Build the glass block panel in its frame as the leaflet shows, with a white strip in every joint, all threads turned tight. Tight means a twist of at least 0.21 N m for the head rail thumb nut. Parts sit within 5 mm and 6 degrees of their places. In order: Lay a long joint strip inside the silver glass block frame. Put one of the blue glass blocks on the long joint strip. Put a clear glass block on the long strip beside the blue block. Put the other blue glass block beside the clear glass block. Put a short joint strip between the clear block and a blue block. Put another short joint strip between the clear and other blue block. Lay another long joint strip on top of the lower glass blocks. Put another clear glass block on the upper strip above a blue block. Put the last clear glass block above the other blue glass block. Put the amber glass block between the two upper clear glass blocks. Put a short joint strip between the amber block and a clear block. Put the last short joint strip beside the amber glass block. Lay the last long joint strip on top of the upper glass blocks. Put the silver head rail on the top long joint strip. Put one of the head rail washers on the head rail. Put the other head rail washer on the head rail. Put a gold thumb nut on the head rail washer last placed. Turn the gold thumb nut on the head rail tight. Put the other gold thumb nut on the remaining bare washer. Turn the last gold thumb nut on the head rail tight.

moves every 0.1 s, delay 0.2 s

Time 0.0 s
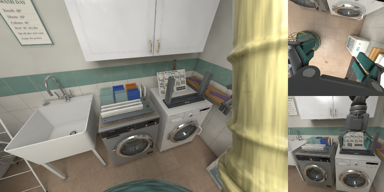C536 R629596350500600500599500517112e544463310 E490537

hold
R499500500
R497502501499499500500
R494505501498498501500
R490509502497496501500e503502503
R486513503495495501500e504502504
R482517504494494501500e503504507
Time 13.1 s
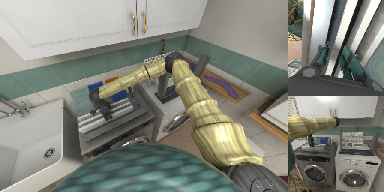C547 R432661348500600500452500588036e544567374 E492548

hold
R500500500
R499499500500500500476
hold
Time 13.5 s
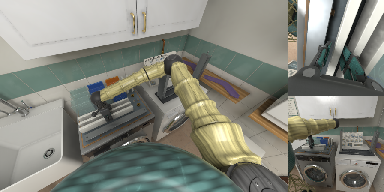C547 R432664348500600500452500588036e544568374 E492548

hold
hold
hold
hold
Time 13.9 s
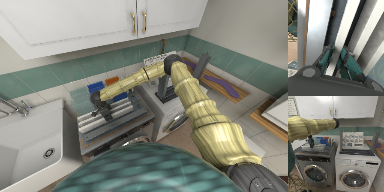C547 R432664348500600500452500588019e543568374 E492548

R501492500500500500490
R503484501
R507479502501500501500e512487501
R514478502e518488501
R525481505e528487501
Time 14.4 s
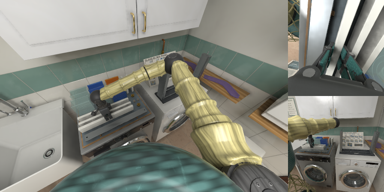C547 R433660348499600500452500588019e546564374 E492548

R536486507501500500500e537487500
R544488510502500501500e548488499
R550491511e554491497
R551492512501500500500e553490494
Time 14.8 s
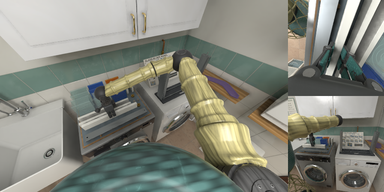C547 R445653351498600502452497587019e562559374 E492548

R551493512501500500500e553489491
R551493511501500500500e555492489
R551493512502500500500e557493487
R551495512502500501500e555494483
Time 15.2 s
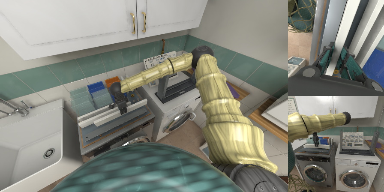C547 R468650356497600504452495587019e586555370 E492548

R551496512e554496480
R551496513501500500500e556497477
R550495514502501500500e553497475
R550496515502501500500e551498473
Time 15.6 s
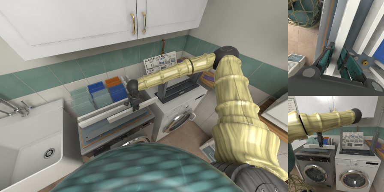C547 R490648361495600506451492587019e611554361 E492548

R550495516502500500500e548499471
R550496517502500500500e549500468
R549496517502500501500e545502466
R549496518e545503464
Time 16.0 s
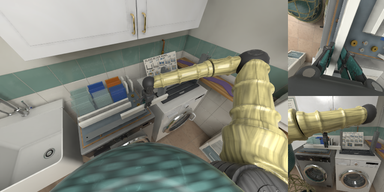C547 R513647367494599509452489587019e633554347 E492548

R549496518502500500500e541504464
R549496519502500500500e536505464
R548496519502501500500e534505464
R548496519502501501500e532506463
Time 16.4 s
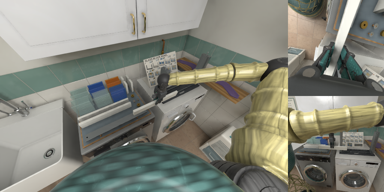C547 R534645375493599512452486586019e651556331 E492548

R548496519502500501500e530506463
R544497517502500500500e523506469
R536497514e517505476
R526498510
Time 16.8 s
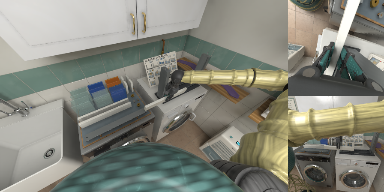C547 R556644383491599514452483586019e664559315 E492548

R517498507
R509498503501500500500
hold
hold
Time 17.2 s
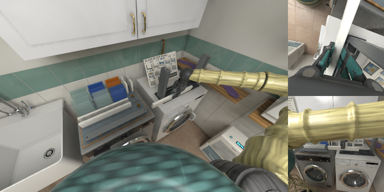C547 R567643387491598515453482586019e667560309 E492548

hold
R499499500
hold
R499499500
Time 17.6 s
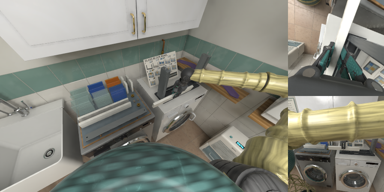C547 R567643387491598516452482586019e667560309 E492548

hold
hold
hold
R506502505502500501500
R515505512504500503500
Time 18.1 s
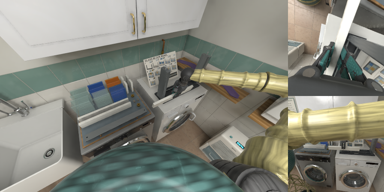C547 R567643388491598516452482586019e667560309 E492548

R525510520507499504500
R532513527509499505500
R536515530511499506500
R538515532512499507500
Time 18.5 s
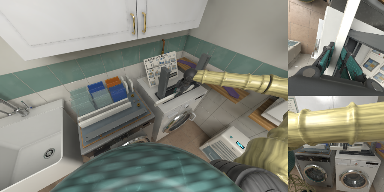C547 R575646394487596523452474584019e671563302 E492548

R539515532513499507500
R538515531512499506500
R534514528511499505500
R529511525509499505500
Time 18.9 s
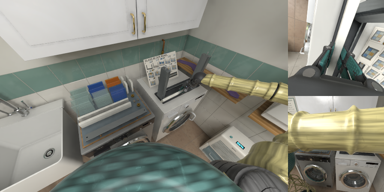C547 R591653408477589538455455577019e675567294 E492548

R522508518507499504500
R515505512505500502500e502506497
R507501506503500501500
hold
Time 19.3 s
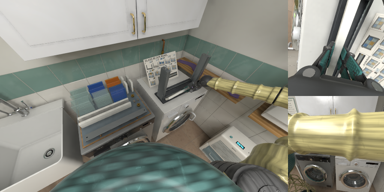C547 R603658417470583548457444570019e676570291 E492548

R499498500
hold
hold
hold
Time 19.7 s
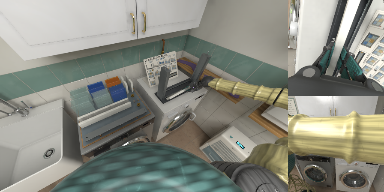C547 R604658419469582549457442569019e676570291 E492548

R496499506
R493500511
R493500512
R496500510
R499499507500501500500
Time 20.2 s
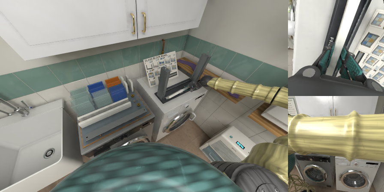C547 R602659422469582549457442569019e675569295 E492548

R499499506500503500500
R496499506501504499500
R495499505501503499500
R496498503
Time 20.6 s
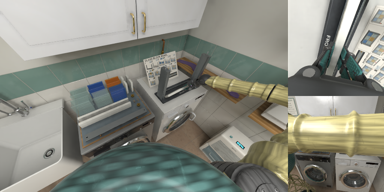C547 R602659425471582550459442571019e673569298 E492548

hold
hold
hold
R494499507
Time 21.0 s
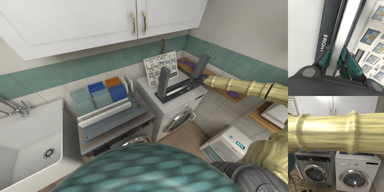C547 R601659427472582551460442571019e673568299 E492548

R490500515
R488501519e490502520
R489502517
R493504510
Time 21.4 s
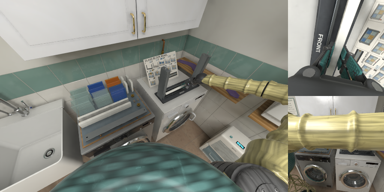C547 R598659432472582550460442571019e670569305 E492548

R496506505
R498508502
R499508501500500500528
R499502501
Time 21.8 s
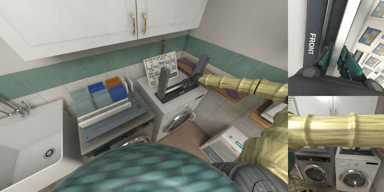C547 R596663436472582551460442571019e667570310 E492548

R499495500500500500540
R499492499500500500540
R499492499500500500540
R499495500500500500539
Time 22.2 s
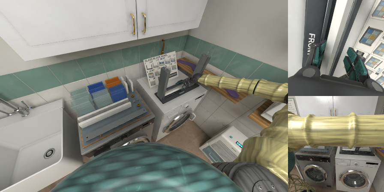C547 R595662436472582550460442571073e667569310 E492548

hold
hold
hold
R498499502
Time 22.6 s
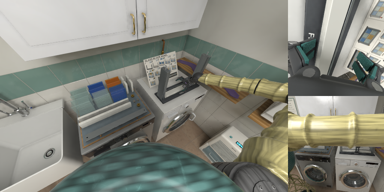C547 R595661436472582550460442571112e667569310 E492548

R496499506
R495499508
R494500507
R495500506
R496499507
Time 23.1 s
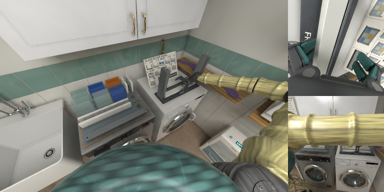C547 R594661438472582550460442571112e666569313 E492548

R496499507
R495499506
R496499504
hold
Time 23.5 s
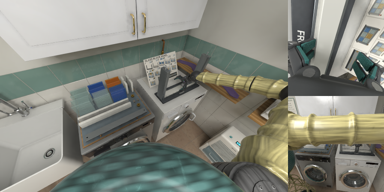C547 R592661441472582550460442571112e664568316 E492548

hold
hold
R502492496
R503485491
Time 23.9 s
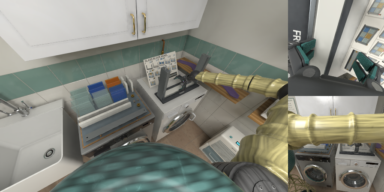C547 R592661442472582550460442571112e663568316 E492548

R501481485
R498481478499500499500e511497482
R491483468498501498500e512500480
R485487459497501497500
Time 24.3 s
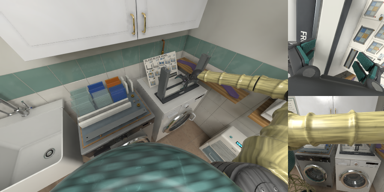C547 R593654436473582550460443571112e667566310 E492548

R481489453497500496500
R478492450497500496500
R477494450497500497500
R477495450497500498500
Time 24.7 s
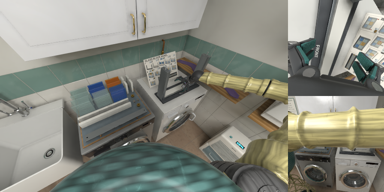C547 R585649417478585547458448574112e672566301 E492548

R474494451497500498500
R471494454497500497500e503501495
R466494456497499496500e497502505
R462495460497499496500
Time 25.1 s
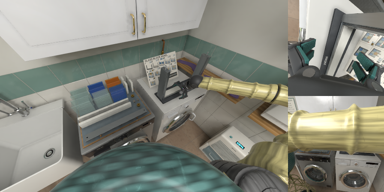C547 R576647398480587545457451576112e674566296 E492548

R458495466496500495500
R454495471496500495500
R449495480496500495500
R447495488496500495492e460486558
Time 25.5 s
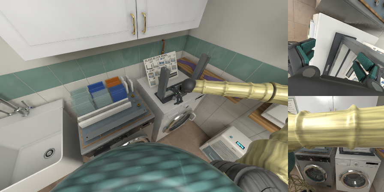C547 R556644381487590541453458578112e669563306 E492548

R446495498495501494500e453485562
R446495504495501495500e447484560
R446494510495501495500e442483556
R448494513495501495500e443485549
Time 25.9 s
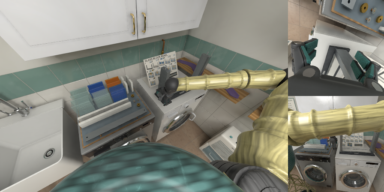C547 R533642379495594535451467581104e649556333 E492548

R448494515496501495500e442488544
R448494516496501496500e440491539
R448495516496501496500e441491534
R448495516497500496500e440493530
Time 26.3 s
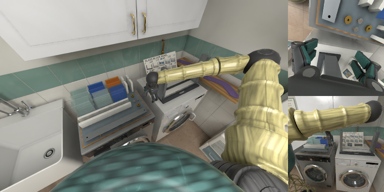C547 R511640385503596528451477584104e624551353 E492548

R449495516497500496500e440496526
R449495516497501496500e442497522
R449495516497501496500e441499519
R448495517497501496500e442500516
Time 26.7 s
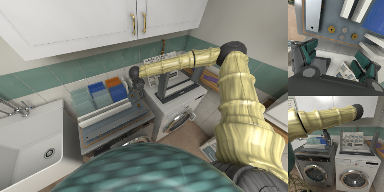C547 R488638393509597522450485586104e598548365 E492548

R449495517497501496500e443499512
R449494517497500496500e443499509
R449494517497500496500e441503507
R450494516497501496500e442504504
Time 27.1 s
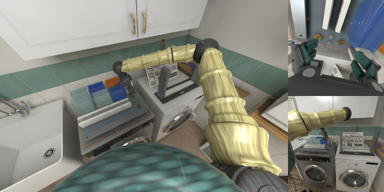C547 R466635401516597516451494587104e571548371 E492548

R455496514498501497500e449504501
R461496513e457506500
R471497510500500499500
R481498507
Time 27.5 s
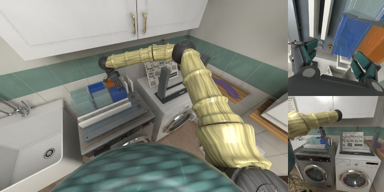C547 R446633407521597512452500587104e549551373 E492548

R491499504
hold
hold
hold
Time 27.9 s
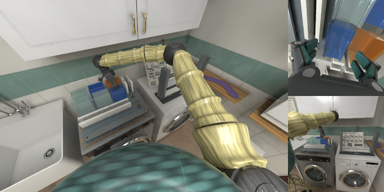C547 R441633409522597511452501587104e542551372 E492548

hold
hold
R499510499
R499521499e499512501
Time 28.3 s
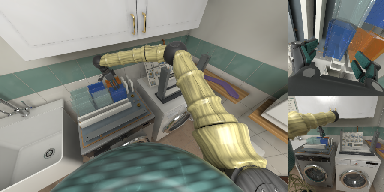C547 R441633409521597512452500587104e542551372 E492548

R499529499e497518502
R500531500e497519502
R500527500
R500521499
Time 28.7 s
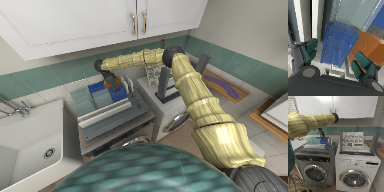C547 R440644409522597512452500588104e541557373 E492548

R500510499
hold
R500500500
R500500500500500500466
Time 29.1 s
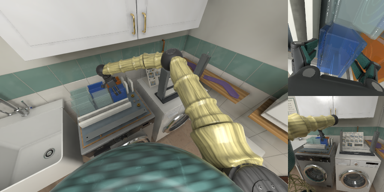C547 R440650409521597512452500587104e540560373 E492548

hold
hold
hold
hold
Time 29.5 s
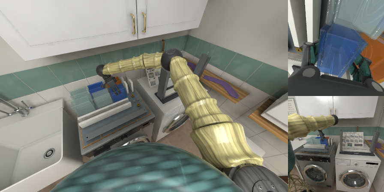C547 R440650409521597512452500587080e540560373 E492548

hold
R501491500
R502481499e505492500
R506467493500499500500e511484500
R510456484e518475499
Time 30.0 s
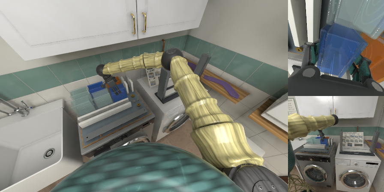C547 R441647408521597511452500587080e542558373 E492548

R518458478501499500500
R525466475501499500500
R534476473501498500500e537481498
R541482472
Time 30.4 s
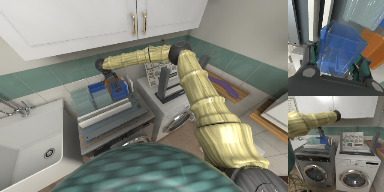C547 R449633400521597513450499586080e552548372 E492548

R547490473501500500500
R550495476501501500500e550492494
R551500478501501500500e551499493
R552502481e552498490
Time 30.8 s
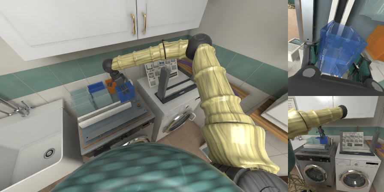C547 R468629389520597515449497586080e573543370 E492548

R552501484500501500500e550498488
R553500485499501500500e550500486
R553497487498501500500e551499483
R554496488e552498479
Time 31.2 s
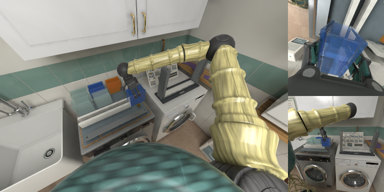C547 R491631382519597515450496586080e596544365 E492548

R555494490498501499500e553498476
R555493492e551499474
R554495494499500499500e550501472
R554498496e550503469
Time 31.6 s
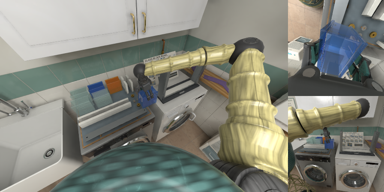C547 R514631377519597512451499587080e619544354 E492548

R555500498e547506467
R554500501e546507465
R553501506501501499500e542508465
R552501510e537510466
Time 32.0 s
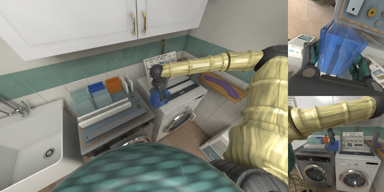C547 R539632377520597512450499587080e640547339 E492548

R551500516
R549500521
R548499525
R547499527e520510476
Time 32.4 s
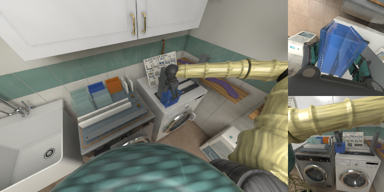C547 R561634383520597512451499587080e655551325 E492548

R546498529
R546499529
R545499529
R544499529e508507489
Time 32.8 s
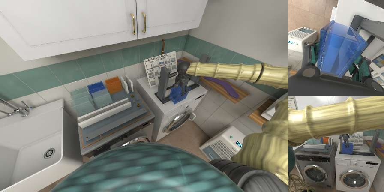C547 R580636394520597512451499587080e661554317 E492548

R545498530501501498500
R545499529
R544499530
R544498529e502504497
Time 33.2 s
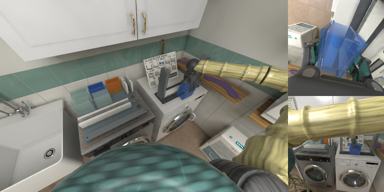C547 R603638408521597512452500588080e666557310 E492548

R544497530e501505499
R543498529
R540497527
R534497523500500499500
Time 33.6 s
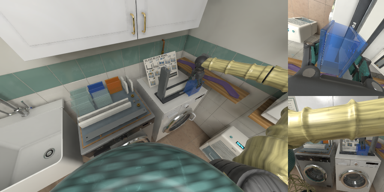C547 R620639419521597512452500588080e666558309 E492548

R524495518
R514494512
R504494505
hold
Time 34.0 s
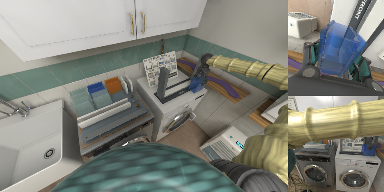C548 R634641429521597511452500588080e662558312 E492548

hold
hold
hold
hold
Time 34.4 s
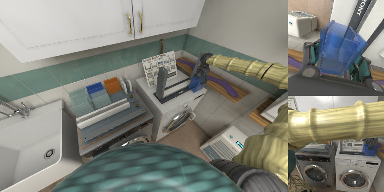C548 R631641429521597511452500588080e658557312 E492548

R493493498
R492493497
R492493497
R494493498
